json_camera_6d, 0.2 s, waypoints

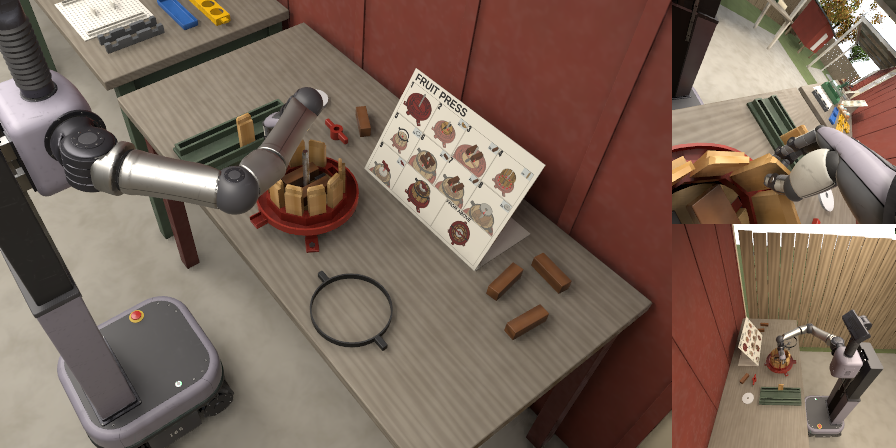R -142 -187 1570, 0 65 76, -74 -51 44, 11, tips 12 25 105, 21 47 106, 5 50 105, -8 36 47. Base. Camera 1245, 0 -64 -77
{"arm": {"position": [-0.142, -0.187, 1.570], "rotation": [-0.672, 0.563, -0.480, -0.740, -0.510, 0.439], "gripper": 0.011, "thumb": [0.012, 0.025, 0.105], "index": [0.021, 0.047, 0.106], "middle": [0.005, 0.050, 0.105], "ring": [-0.008, 0.036, 0.047]}, "base": [0.000, 0.000, 0.000]}

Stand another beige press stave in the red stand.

{"arm": {"position": [-0.143, -0.179, 1.578], "rotation": [-0.672, 0.564, -0.480, -0.740, -0.510, 0.438], "gripper": 0.000, "thumb": [0.017, 0.044, 0.099], "index": [0.017, 0.033, 0.100], "middle": [0.005, 0.044, 0.103], "ring": [-0.008, 0.035, 0.048]}, "base": [0.000, 0.000, 0.000]}
